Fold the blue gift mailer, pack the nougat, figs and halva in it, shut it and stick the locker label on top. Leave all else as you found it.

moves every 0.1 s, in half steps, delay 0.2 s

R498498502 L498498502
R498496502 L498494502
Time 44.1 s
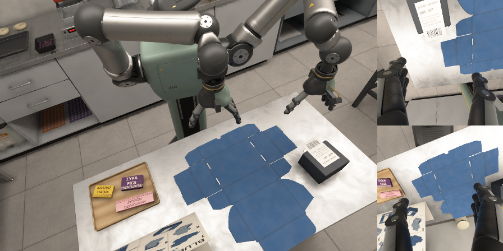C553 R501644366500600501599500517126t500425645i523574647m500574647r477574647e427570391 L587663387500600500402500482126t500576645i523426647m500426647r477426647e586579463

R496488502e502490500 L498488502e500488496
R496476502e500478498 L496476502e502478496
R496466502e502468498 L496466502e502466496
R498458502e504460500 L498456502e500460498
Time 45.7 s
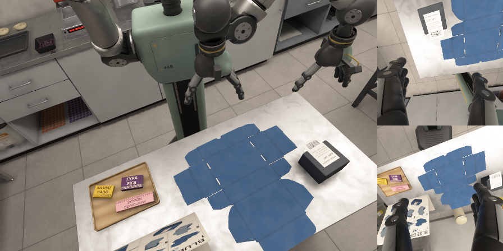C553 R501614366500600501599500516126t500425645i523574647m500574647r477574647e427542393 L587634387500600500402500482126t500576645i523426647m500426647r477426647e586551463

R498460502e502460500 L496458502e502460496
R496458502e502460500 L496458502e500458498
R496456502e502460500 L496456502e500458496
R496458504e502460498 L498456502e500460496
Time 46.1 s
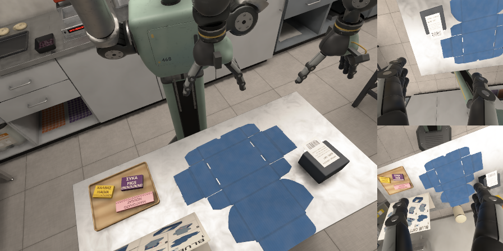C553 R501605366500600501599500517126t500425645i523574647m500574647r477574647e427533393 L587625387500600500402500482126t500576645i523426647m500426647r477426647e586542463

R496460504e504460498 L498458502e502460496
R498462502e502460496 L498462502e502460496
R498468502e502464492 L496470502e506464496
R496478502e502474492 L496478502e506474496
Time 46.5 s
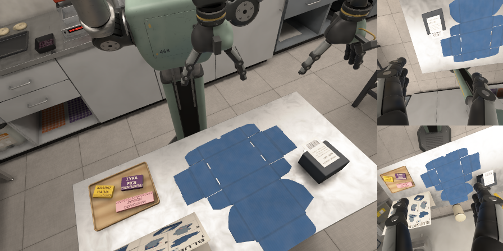C553 R501597366500600501599500516126t500425645i523574647m500574647r477574647e427524393 L587616387500600500402500482126t500576645i523426647m500426647r477426647e586533463

R496490502e502490496
Re502498500
L498496502
hold
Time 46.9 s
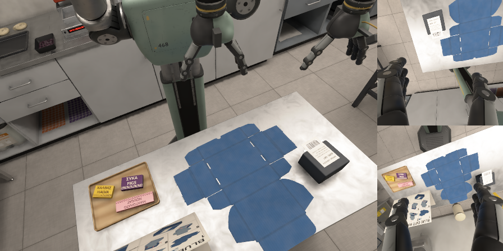C553 R501593366500600501599500517126t500425645i523574647m500574647r477574647e427519391 L587613387500600500402500482126t500576645i523426647m500426647r477426647e587528463

hold
hold
B493498507
B480495521
B465491536
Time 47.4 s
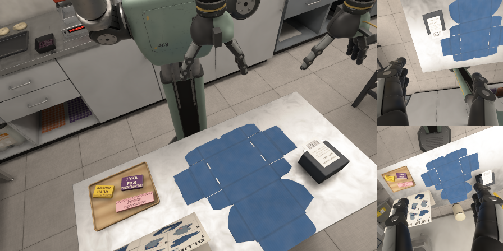C553 R501593366500600501599500517126t500425645i523574647m500574647r477574647e427519391 L587613387500600500402500482126t500576645i523426647m500426647r477426647e587528463

B454488547
B447486554
L492494510 B446485555
B449486552
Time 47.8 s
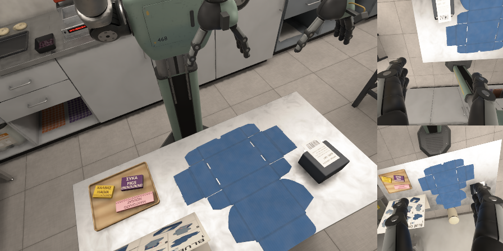C553 R505593385500600501596500528126t500425645i523574647m500574647r477574647e427518400 L588613416500600500404500471126t500576645i523426647m500426647r477426647e580528488

B459489543
B471492531
B487496514
hold
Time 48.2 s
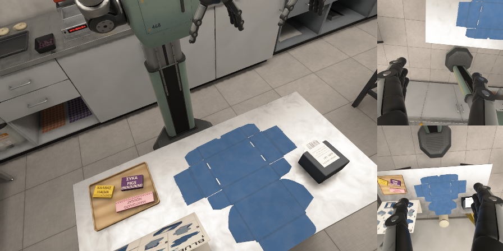C553 R505592412500600500591500541126t500425645i523574647m500574647r477574647e428519415 L583612454500600500410500457126t500576645i523426647m500426647r477426647e565528523

hold
hold
hold
hold
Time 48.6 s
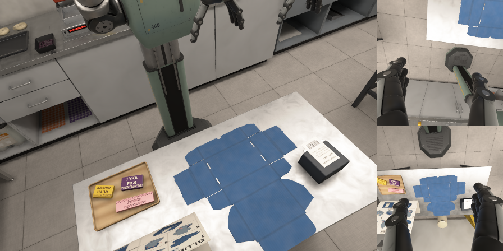C553 R507593411499600501590500543126t500425645i523574647m500574647r477574647e428519417 L584613455499600500410500456126t500576645i523426647m500426647r477426647e562528529

hold
hold
hold
hold
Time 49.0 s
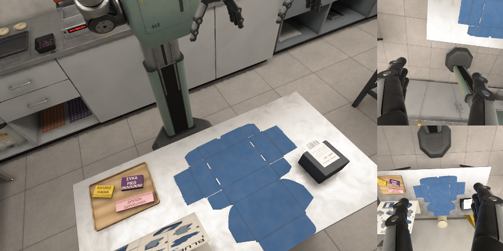C553 R506593413500600500590500543126t500425645i523574647m500574647r477574647e427518417 L583612456500600500410500456126t500576645i523426647m500426647r477426647e562528530

hold
L496498504500498500500
L498496506498494500500
L504498506494486502500
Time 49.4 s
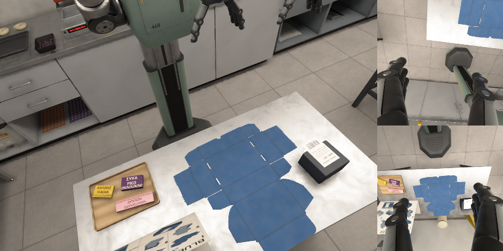C553 R507593412499600501590500543126t500425645i523574647m500574647r477574647e428519417 L583613455500600500410500456126t500576645i523426647m500426647r477426647e562528529

L512500508492478506500e510514518
L518502508490470508500e511518522
L522504509488460510500e513526528
L526508511488452514500e519534534
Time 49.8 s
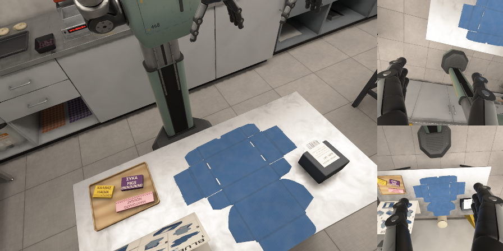C553 R506593413500600501590500543126t500425645i523574647m500574647r477574647e427518417 L585613457497600496416495445126t500576645i523426647m500426647r477426647e563530532

L528512511486446518500e521540535
L530516511487442522500e523548539
L530524511487438526500e525556539
L530530507489434530500e527562537
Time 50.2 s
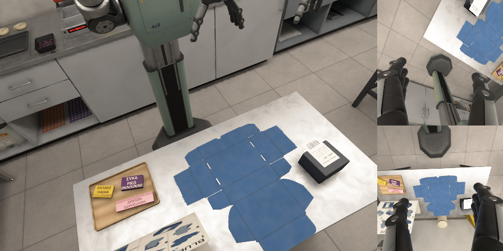C553 R506593412500600501590500543126t500425645i523574647m500574647r477574647e427518417 L592615459489598483444480420126t500576645i523426647m500426647r477426647e566537540

L530536501491430534500e531570533
L528544497493430540500e533576527
L522552491495430546500e533582521
L516558482499432548500e532582511
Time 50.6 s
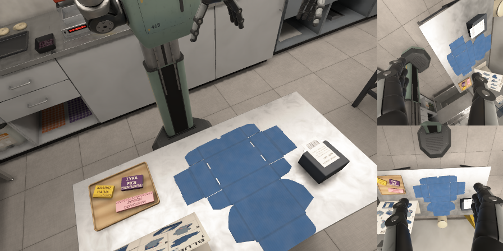C553 R506593412500600501590500543126t500425645i523574647m500574647r477574647e427519417 L599623459478592467496465406126t500576645i523426647m500426647r477426647e572550548

L509564472503434552500e536588501
L503566464507436556500e536588489
L495566456511442556500e533582479
L487568446516446558500e533578465
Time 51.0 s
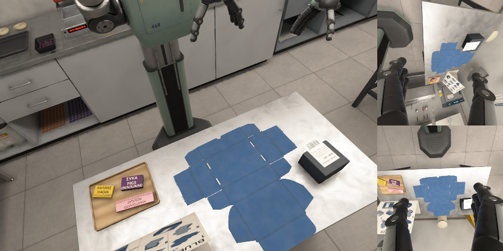C553 R506593412500600501590500543126t500425645i523574647m500574647r477574647e427519417 L602636454465581452554475419126t500576645i523426647m500426647r477426647e579569551

L480564438519450556500e531572455
L474562435523454553500e531570449
L470556431527460549500
L466552429531462547500
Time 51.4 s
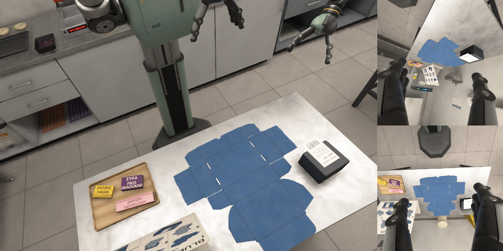C553 R506593412500600501590500543126t500425645i523574647m500574647r477574647e427519417 L600651442454570445584514447126t500576645i523426647m500426647r477426647e586585545

L464550431533466545500
L464540433533468539500e516528434
L464534435533472533500e518516429
L470524441533474527500e514508432
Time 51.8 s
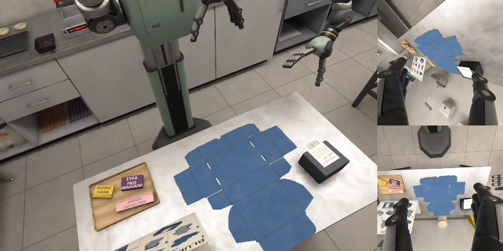C553 R506593412500600501590500543126t500425645i523574647m500574647r477574647e427518417 L593663426445564447582553478126t500576645i523426647m500426647r477426647e592597532

L471524447533476523500e510508434
L477518453528480517500e504500440
L479514459526482513500e505494444
L485510466524482509500e503494454
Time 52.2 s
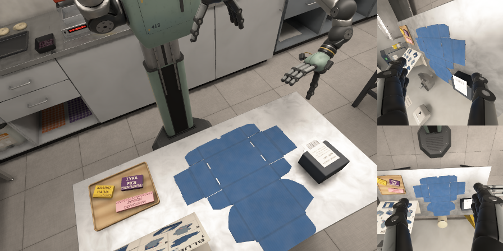C553 R506593412500600501590500543126t500425645i523574647m500574647r477574647e427518417 L587669414441565452571570508126t500576645i523426647m500426647r477426647e595599518

L487506472520484507500e503492460
L491504476516488506500e501492462
L494502482512490504500e501492470
L494502488510494502500
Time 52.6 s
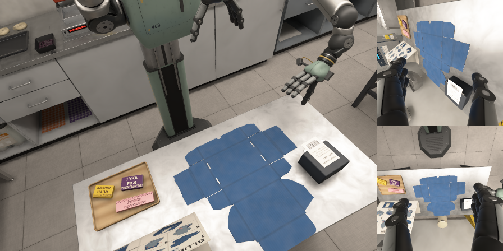C553 R506593412500600501590500543126t500425645i523574647m500574647r477574647e427519417 L585672406442568456563572529126t500576645i523426647m500426647r477426647e596597508

L496498494506496502500
hold
L496498502
hold
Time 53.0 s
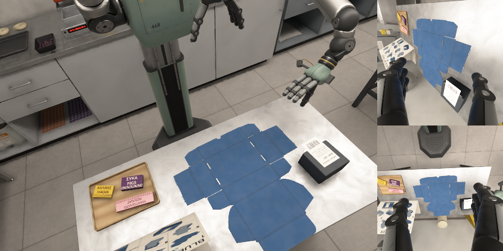C553 R506593412500600501590500543126t500425645i523574647m500574647r477574647e427518417 L584672404442570458560571536126t500576645i523426647m500426647r477426647e596596503

hold
hold
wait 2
L494496502
hold
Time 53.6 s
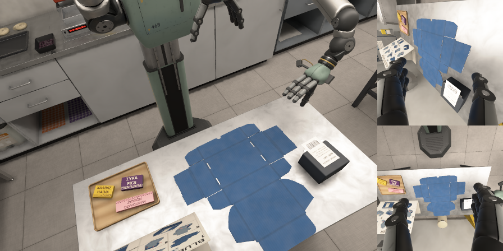C553 R506593412500600501590500543126t500425645i523574647m500574647r477574647e427518417 L584672404442570458560571536126t500576645i523426647m500426647r477426647e596596503

L496496502
hold
hold
R484522484502500494500t500502500i500498500m500498500r500498500 L496504498t500497500i500503500m500503500r500503500
R473544469504502490500t500506500i500494500m500494500r500494500 L496510496t500494500i500506500m500506500r500506500
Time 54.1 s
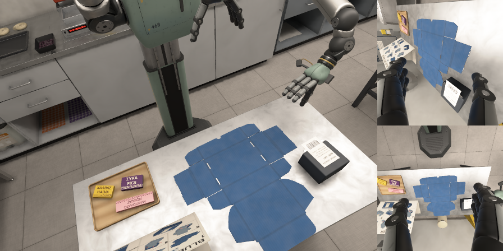C553 R506593412500600501590500543126t500425645i523574647m500574647r477574647e427518417 L584672404442570458560571536126t500576645i523426647m500426647r477426647e596596503

R465554457504502488500t500509500i500491500m500491500r500491500 L494514494t500491500i500509500m500509500r500509500
R467552457504502488500t500510500i500490500m500490500r500490500 L494514492t500490500i500510500m500510500r500510500
R469550463504502488500t500510500i500490500m500490500r500490500 L496514496t500490500i500511500m500511500r500511500
R471550465502502488500t500508500i500489500m500489500r500489500 L498514498t500492500i500511500m500511500r500511500
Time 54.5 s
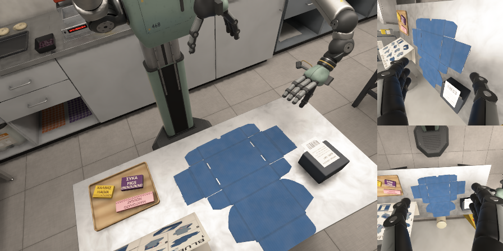C553 R502601407505600503591494542120t500430645i523568647m500568647r477568647e420523405 L584674403442570458560571536121t500570645i523432647m500432647r477432647e596597502

R469550465502502488500t500507499i500489499m500489499r500489499e451536457 L498514498t500493500i500511500m500511500r500511500
R469550463504502488500t500506499i500489499m500489499r500489499e451536461 L496512496t500494500i500511500m500511500r500511500
R469550461504500488500t500506500i500489500m500489500r500489500e453540461 L496512494t500494500i500511500m500511500r500511500
R467552459504500488500t500507499i500489500m500489500r500489500e453542463 L496514494t500493500i500511500m500511500r500511500
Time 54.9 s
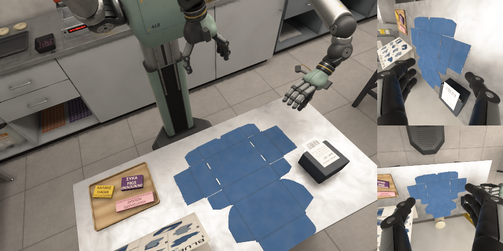C553 R497612398514599505590485540097t500440646i523555647m500555647r477555647e409531394 L583678402442570458560571536098t500560646i523445647m500445647r477445647e596599500

R467554459504502488500t500508499i500489500m500489500r500489500e453544465 L496516494t500492499i500512500m500512500r500511500
R469552461504502488500t500510500i500488500m500488500r500488500e453544469 L496514496t500491499i500512500m500512500r500512500
R469550463504502488500t500510500i500488500m500488500r500488500 L496512496t500490500i500512500m500512500r500512500
R469550463502502488500t500510500i500488500m500488500r500488500 L498512496t500490500i500512500m500512500r500512500
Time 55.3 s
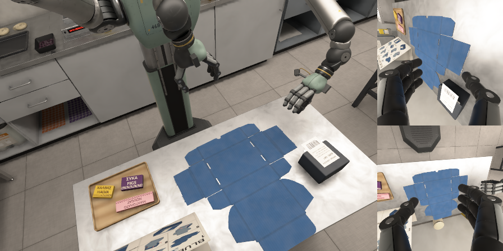C553 R491623389523597508589476539078t500447645i523542646m500542646r477542646e398539386 L583681400442570458560571536078t500554646i523458647m500458647r477458647e595600498

R469552463502502488500t500510500i500488500m500488500r500488500 L498512496t500490500i500512500m500512500r500512500
R469552461504502488500t500510500i500488500m500488500r500488500 L496514496t500490500i500512500m500512500r500512500
R469552461504502488500t500511500i500489500m500489500r500489500 L496514496t500490500i500507500m500507500r500511500
R469552461504502488500t500512500i500495500m500495500r500495500e460544489 L496514496t500489500i500506500m500506500r500506500
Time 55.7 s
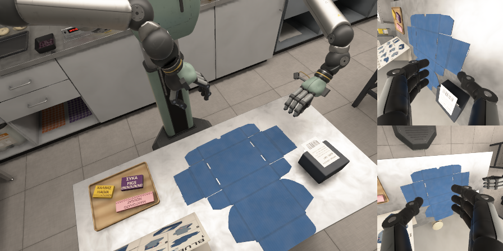C553 R486635380532594510587467537054t500457645i523529647m500529647r477529647e388549381 L583685399442570458560571536054t500543645i523471647m500471647r477471647e595602496

R469552463504502488500t500512500i500496500m500496500r500496500e462544491 L498514496t500488500i500505500m500505500r500504500
R469552461502502488500t500512500e464544493 L498514498t500487500
R469550461502502488500i500499500m500499500r500499500e466544495 L496514496500500498500t500487500
R469550463504502488500t500505498i500496499m500496499r500496499e470544495 L498514496t500495498i500503499m500503499r500504499
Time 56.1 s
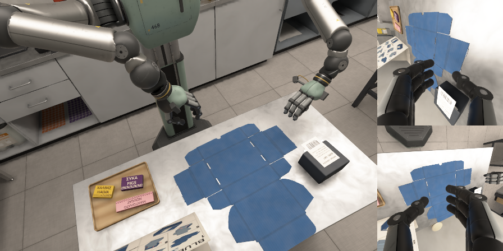C553 R480646371540591513584458534033t500469645i523520647m500520647r477520647e378560378 L583688398442570458560571536035t500532645i523480647m500480647r477481647e595603494

R469552463504502488500t500501500i500499500m500499500r500499500e470550495 L498514498t500499500i500500499m500500499r500501500
R469554461504502488500t500503500e470560495 L498514498t500498500
R471552461504502488500t500503500i500499500m500499500r500499500e474558497 L498516498t500495499i500501499m500501499r500501499
R471552461504502488500t500510497i500495499m500495499r500495499e480548499 L500514498t500489497i500504499m500504499r500504498
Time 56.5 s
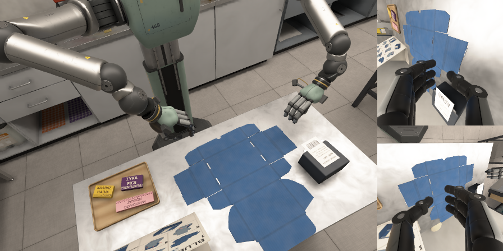C553 R474658362548586514580450532022t500477644i523517646m500517646r477517646e371569377 L583692397443570458561571536022t500523645i523483646m500483646r477483647e594605493

R471550463502502488500t500501500i500501500m500501500r500501500e484536500 L498514498t500498500i500499501m500499501r500499500
R471550463502502488500t500502500i500499500m500499500r500499500e486538500 L498514500t500498499i500500501m500500501r500500501
R471552463504502488500t500498502i500503501m500503501r500503501e490550498 L500514500t500503501i500497501m500497501r500497501e496504484
R471552463504502488500t500499501e494554498 L500516500t500502501
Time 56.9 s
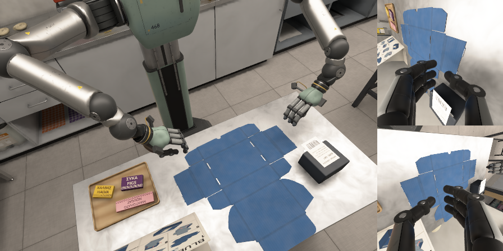C553 R468669353556581516576442529015t500482643i523515646m500515646r477515646e366580377 L583695396443570458561571536014t500517643i523485646m500485646r477485645e594607491

R471552463502502488500e498540496 L500514498i500499500m500499500
R471556463502502488500 L498518500
R477556465502502490500 L500514500
R479560471502502492500 L500514500
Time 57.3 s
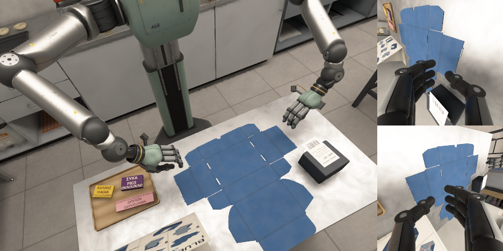C553 R463681345563576517571435527019t500480645i523518647m500518647r477518647e363590377 L583699396443570458561571536019t500519644i523482647m500482647r477482647e593608489

R487560476502502494500 L500514498
R494566482502500496500 L500516500
R498568488 L500516500
R502562492 L500514500
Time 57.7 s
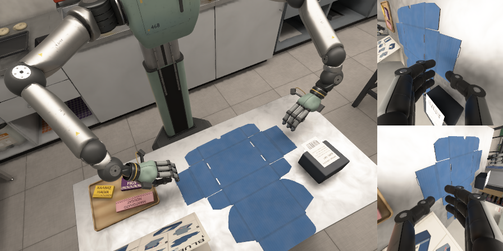C553 R459693337568571518567430525019t500480645i523518647m500518647r477518647e367598376 L583703395443570458561571536020t500520645i523482647m500482647r477482647e592610487

R502536496 L498506500
R500512502 L498500502
hold
hold
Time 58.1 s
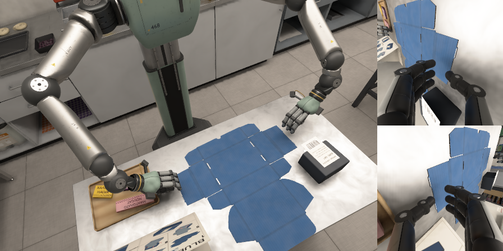C553 R459706335569570519566429525019t500480645i523518647m500518647r477518647e373606374 L583706395443570458561571536020t500520645i523482647m500482647r477482647e591611485

hold
R498498500
L500500502
R498496502
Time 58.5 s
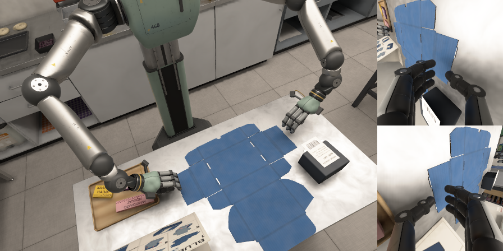C553 R459706335569570519566429525019t500480645i523518647m500518647r477518647e372606374 L583706395443570458561571536020t500520645i523482647m500482647r477482647e591611485

L500498502
hold
hold
hold
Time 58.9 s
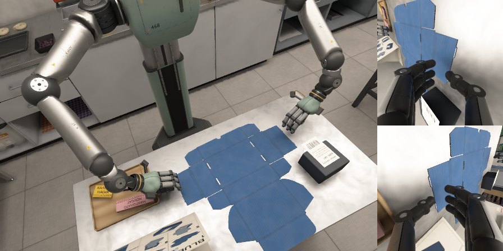C553 R459706335568570519566429525019t500480645i523518647m500518647r477518647e372606374 L584706395443570458561571536020t500520645i523482647m500482647r477482647e591612485

R502510500 L496514502
R508522502 L492532502500498500500
R512528502500500498500 L490540504
R510524500 L492534502
R504514502 L494520502
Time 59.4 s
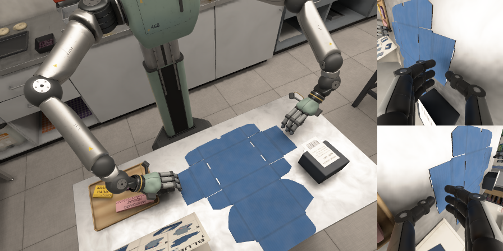C553 R460709335568570519566429525019t500480645i523518647m500518647r477518647e374608374 L583710395443570458561571536020t500520645i523482647m500482647r477482647e591614484

L494510502500498500500
Rt500494503 L496506502t500505502
R502506504t500492503 Lt500507503
R504506506t500491504 L496504502t500508503
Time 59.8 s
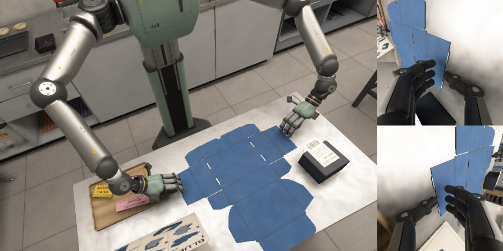C553 R461711335569570518565429525014t500486643i523518647m500518647r477518647e376610374 L582714395443570457560571536015t500515643i523482647m500482647r477482647e590616483

R514504510t500490504 L484502496t500509503
R522504517t500489504 L474502495t500510503
R517504534t500488504 L476502513t500511503
R507504552t500488504e486494502 L479502537t500511504
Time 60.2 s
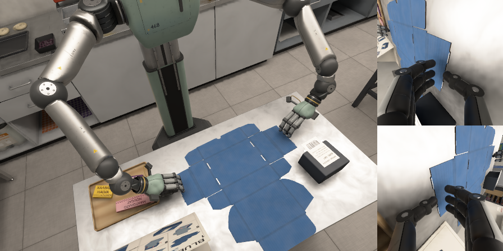C553 R462711335569570518566429525015t500485643i523518647m500518647r477518647e376610374 L581714395444570457560571536015t500515643i523482647m500482647r477482647e590616483

R504508564502498500500t500489504 L479506551
R502510568t500489503 L481508553
R502510568 L481510553t500508503
R502512560t500489503 L481510549
